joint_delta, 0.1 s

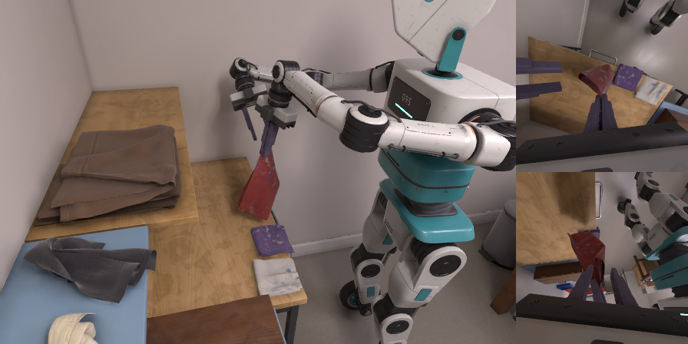R joints 70 36 -48 58 -69 106 118, 523 -187 1056, -25 72 -65, -96 -9 28, 42. L joints 96 -2 -84 67 -96 91 -76, 525 -74 1052, 18 -4 -98, -56 82 -14, 3. Torso joints 409. Base. Camera 656 825 1575, -10 -83 -55, -99 10 3

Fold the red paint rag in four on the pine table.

R502497499495503504507503 L498503501504501497481500 B500500500
